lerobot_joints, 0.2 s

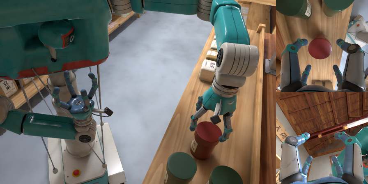R joints 45 -5 -75 59 -140 -105 125, 329 56 223, -1 0 100, -94 -33 -1, 86, tips 0 -49 123, 50 0 123, 0 50 123, -49 0 123. L joints 78 71 -73 85 -84 85 -60, 519 394 140, 0 0 -100, 0 -100 0, 97, tips 0 56 123, 55 0 123, 0 -55 123, -55 0 123. Torso joints 396. Camera 797 63 599, -68 27 -68, 34 94 3
{"right_j1.pos": 45.1, "right_j2.pos": -4.8, "right_j3.pos": -74.8, "right_j4.pos": 59.0, "right_j5.pos": -140.0, "right_j6.pos": -105.0, "right_j7.pos": 125.3, "right_grip.pos": 68, "right_thumb_x.pos": 0.0, "right_thumb_y.pos": -49.3, "right_thumb_z.pos": 122.9, "right_index_x.pos": 49.6, "right_index_y.pos": 0.0, "right_index_z.pos": 122.9, "right_middle_x.pos": 0.0, "right_middle_y.pos": 49.7, "right_middle_z.pos": 122.9, "right_ring_x.pos": -49.4, "right_ring_y.pos": 0.0, "right_ring_z.pos": 122.7, "left_j1.pos": 77.6, "left_j2.pos": 71.0, "left_j3.pos": -73.0, "left_j4.pos": 84.7, "left_j5.pos": -84.1, "left_j6.pos": 85.3, "left_j7.pos": -60.0, "left_grip.pos": 77, "left_thumb_x.pos": 0.0, "left_thumb_y.pos": 55.7, "left_thumb_z.pos": 122.8, "left_index_x.pos": 55.0, "left_index_y.pos": 0.0, "left_index_z.pos": 123.1, "left_middle_x.pos": 0.0, "left_middle_y.pos": -54.6, "left_middle_z.pos": 123.0, "left_ring_x.pos": -55.4, "left_ring_y.pos": 0.0, "left_ring_z.pos": 123.3, "t1.pos": 395.7}

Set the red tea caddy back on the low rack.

{"right_j1.pos": 45.1, "right_j2.pos": -4.9, "right_j3.pos": -74.8, "right_j4.pos": 59.0, "right_j5.pos": -140.0, "right_j6.pos": -105.0, "right_j7.pos": 125.3, "right_grip.pos": 68, "right_thumb_x.pos": 0.0, "right_thumb_y.pos": -49.9, "right_thumb_z.pos": 122.8, "right_index_x.pos": 49.5, "right_index_y.pos": 0.0, "right_index_z.pos": 122.9, "right_middle_x.pos": 0.0, "right_middle_y.pos": 50.0, "right_middle_z.pos": 122.8, "right_ring_x.pos": -49.9, "right_ring_y.pos": 0.0, "right_ring_z.pos": 122.6, "left_j1.pos": 79.7, "left_j2.pos": 75.3, "left_j3.pos": -71.3, "left_j4.pos": 91.6, "left_j5.pos": -81.9, "left_j6.pos": 88.4, "left_j7.pos": -56.4, "left_grip.pos": 79, "left_thumb_x.pos": 0.0, "left_thumb_y.pos": 56.6, "left_thumb_z.pos": 122.7, "left_index_x.pos": 57.1, "left_index_y.pos": 0.0, "left_index_z.pos": 122.8, "left_middle_x.pos": 0.0, "left_middle_y.pos": -56.6, "left_middle_z.pos": 123.0, "left_ring_x.pos": -56.9, "left_ring_y.pos": 0.0, "left_ring_z.pos": 123.1, "t1.pos": 395.7}
